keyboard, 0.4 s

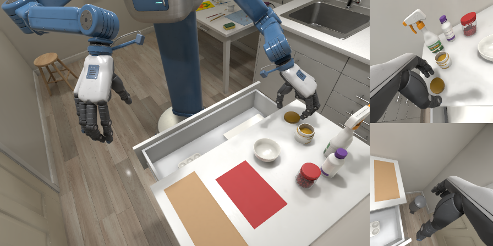R -273 476 469, 0 100 0, -24 0 -97, 136, tips 21 -15 175, 30 148 177, 6 149 178, -18 150 173, -40 147 146. L 382 709 660, 0 100 1, -78 0 62, 80, tips 21 -16 177, 34 -117 178, 9 -117 178, -14 -57 94, -30 -56 84. Camera 945, -9 74 66, 99 12 0

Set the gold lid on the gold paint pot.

R> w1 L> d1 f9 s1 q2
